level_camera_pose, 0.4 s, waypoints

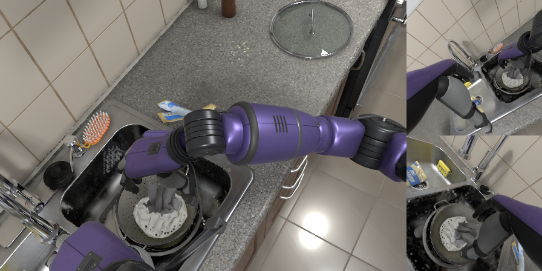R -222 984 438, -1 100 0, -97 -1 23, 124, tips 27 6 218, 37 156 220, 7 157 219, -22 159 213, -48 161 189. L -219 734 157, 0 100 0, 84 0 -54, 168, tips 26 19 216, 37 -182 218, 7 -183 219, -22 -184 213, -49 -181 180. Camera 1902, -9 85 52, 100 10 0
R445746359499600500403499523124t500500500i500500500m500500500r500500500l500500500 L445684289500600500584500446168t500500500i500500500m500500500r500500500l500500500

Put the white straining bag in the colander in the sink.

R453729371500600500403500523125t500500499i500501500m500501501
